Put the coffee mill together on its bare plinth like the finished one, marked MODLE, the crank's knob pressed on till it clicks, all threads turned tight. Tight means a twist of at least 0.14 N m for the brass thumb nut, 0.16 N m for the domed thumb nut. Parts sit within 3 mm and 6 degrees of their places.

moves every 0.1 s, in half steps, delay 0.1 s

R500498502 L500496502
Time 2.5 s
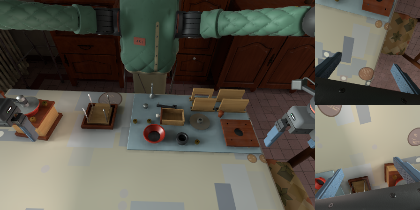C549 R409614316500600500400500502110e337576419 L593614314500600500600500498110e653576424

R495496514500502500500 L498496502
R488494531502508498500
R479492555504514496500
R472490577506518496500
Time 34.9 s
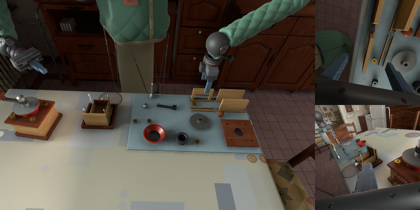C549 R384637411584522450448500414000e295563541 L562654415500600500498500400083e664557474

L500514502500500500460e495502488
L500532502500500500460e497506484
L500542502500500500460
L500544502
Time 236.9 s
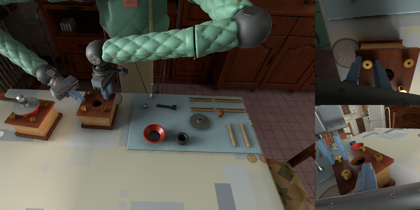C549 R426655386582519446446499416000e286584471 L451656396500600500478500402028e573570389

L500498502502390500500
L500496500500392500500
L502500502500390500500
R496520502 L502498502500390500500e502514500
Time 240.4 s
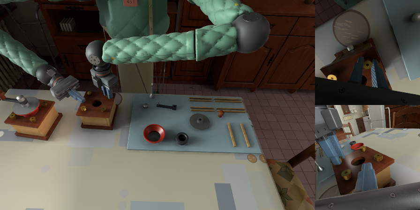C549 R427655386582519446446500416000e286583470 L451656396500600500569500428018e574573389

L500498502500610500500
L500498502500608500500
L500498502500608500500e494488498
Re500502494 L500498502500608502500
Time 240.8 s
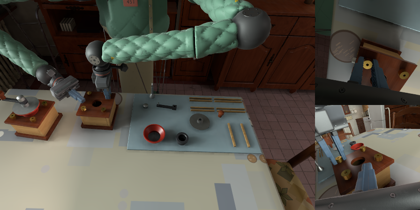C549 R426655386582519446446499416000e286583470 L451656396500600500493500400018e573570389

L500498502500608502500
L502498502498610500500e494492500
R496518502e500500494 L502498502498610500500
Re501492488 L502498502500606500500
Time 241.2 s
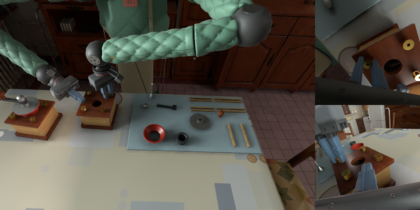C549 R426655386582518446446500416000e286584472 L451656396500600500422500438018e572567389

R498516502 L502498500500610500500
L502498500500608500500
R498518502 L500498500500608500500
R496518502 L500498500498610502500e494490500
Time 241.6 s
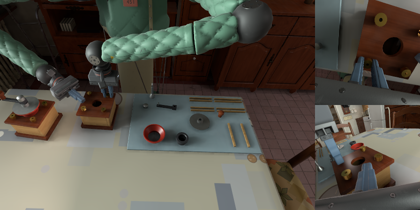C549 R426655386582519447446500416000e286584471 L451656396500600501401500514018e571565389

Re503498488 L500498502498610502500
L500498502500610500500
L500498502500610500500
L500498502500600502500
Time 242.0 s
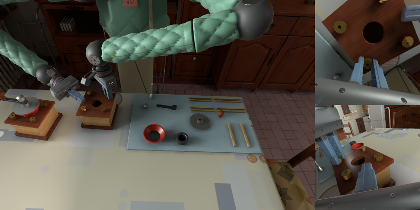C549 R426655386582519447446500416000e286583471 L451656396500600500444500583018e571562389

L500498502500564502500
L500498502500522502500
hold
hold
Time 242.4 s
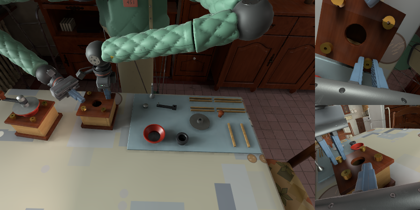C549 R426655386582519446446500416000e286583471 L451656396500600500489500599018e571562389

L500498502500454500510e498502498
Re501498490 L500498502500408500500
L500498502500394500500e496510500
R498520504e502506492 L500498502500392500500
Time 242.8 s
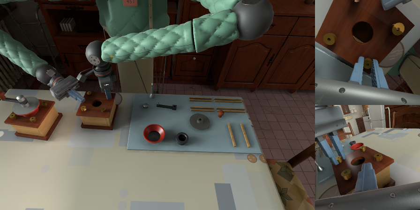C549 R426655386582519446446500416000e286582470 L451656396500600500457500590024e571563389

Re501492484 L500496502500392500500
R496518502 L502498500500392500500
L502502502500392500500
R498518502 L502498502500392500500
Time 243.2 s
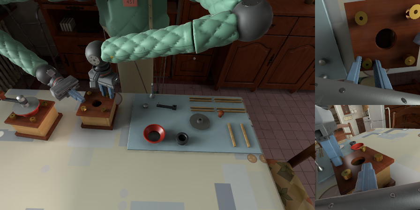C549 R426655386582519446446500416000e286583471 L451656396500600501404500529028e571564389

L502498502500392500500
L502498502500390500500e500512500
Re500500492 L500498502500390500500
L500496502500390500500
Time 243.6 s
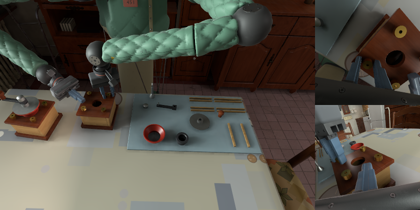C549 R427655386582519446446500416000e286584471 L451656396500600500413500450028e572567389

L500496502500392500500
L502500502500390500500
L502498500500390500500e500516500
Re503500490 L502498502500390500500
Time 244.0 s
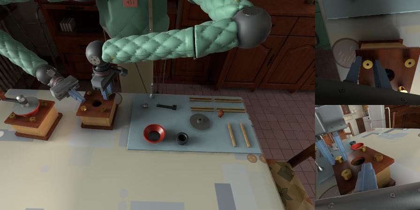C549 R426655386582519446446500416000e286583471 L451656396499600500478500402028e573570389

L500498502500390500500
L500498502502390500500
L502502502502390500500
R496520504 L502496500500392500500e502516500
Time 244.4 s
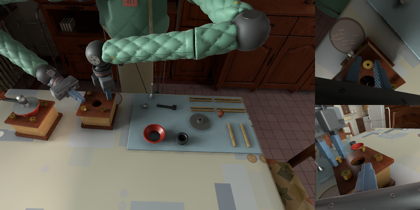C549 R426655386582519446446500416000e286583471 L451657396500600500558500418028e573573389

L502498502500390500500
L502498502500392500500e500514500
L502498502500390500500
R498520502 L500498502500390500500
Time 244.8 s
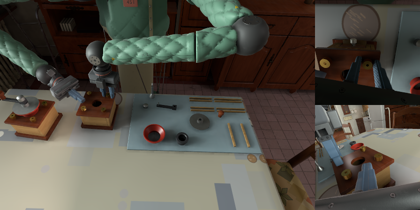C549 R426655386582519446446499416000e286583471 L451656396500600500599500487028e574576389

L500498502500390500500e500522500
Re501498490 L502498502500390500500
L502498502500390500500
L500498502500400500500
